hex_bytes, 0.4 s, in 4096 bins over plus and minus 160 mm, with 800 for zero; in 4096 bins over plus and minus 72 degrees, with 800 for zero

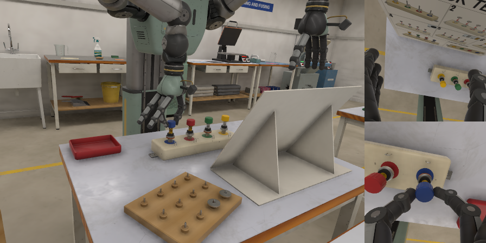R -18 246 770, 0 100 0, -69 1 -72, 23, tips 0 -22 146, 23 104 128, 0 19 147, -23 104 128. L 379 44 800, 0 100 0, -76 0 -65, 126, tips 0 76 145, 23 -74 147, 0 -74 147, -23 -74 147. Base. Camera 357, 2 30 95, 100 -7 0

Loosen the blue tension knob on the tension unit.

8127F57FF80C802355F218008817CA8008008008007A57D88008008007FE8087FF800800800000800800800800800800800800800800800800800800800
